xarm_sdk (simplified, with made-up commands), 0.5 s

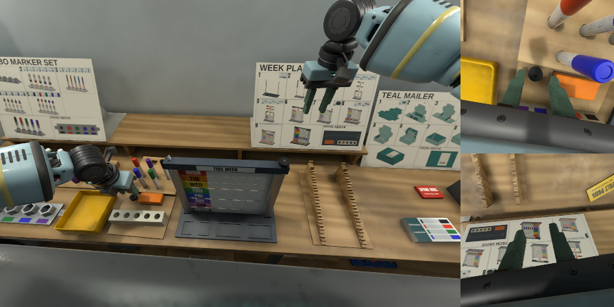R 572 -198 320, 0 0 -100, -15 99 0, 36. L 427 376 57, 20 -1 -98, -2 -100 1, 36. Base. Head 4 48. Camera 111 5 627, 67 5 -74, 7 -100 0
right.set_servo_cartesian([572.3, -198.4, 320.1, -179.8, 0.0, -171.3])
right.set_gripper_position(279)
left.set_servo_cartesian([426.5, 375.5, 57.4, 179.6, -11.8, -0.9])
left.set_gripper_position(276)
base.move(0.0, 0.0, 0.0)
head.move(3.9, 47.9)

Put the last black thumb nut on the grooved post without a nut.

right.set_servo_cartesian([572.0, -198.5, 320.2, -179.8, 0.0, -171.3])
left.set_servo_cartesian([426.2, 375.8, 48.0, 179.7, -11.8, -1.0])
base.move(-0.1, 0.0, 0.0)
